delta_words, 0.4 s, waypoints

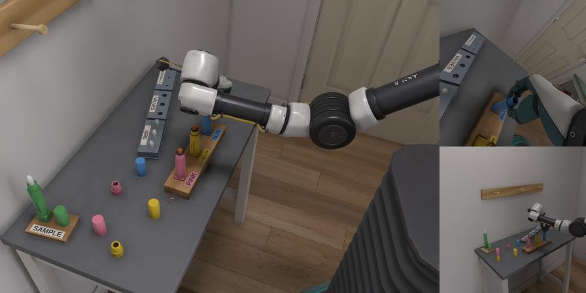R 5 715 858, 0 100 0, 35 0 94, 16, tips 9 31 123, 24 63 125, 6 62 125, -10 42 56, -22 42 51. Base. Camera 833, 4 71 71, 100 -5 0

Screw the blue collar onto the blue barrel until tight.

R right 0 tipaway 0 open 2t500498500i500502500m500502500r500499500l500500501 B500500500
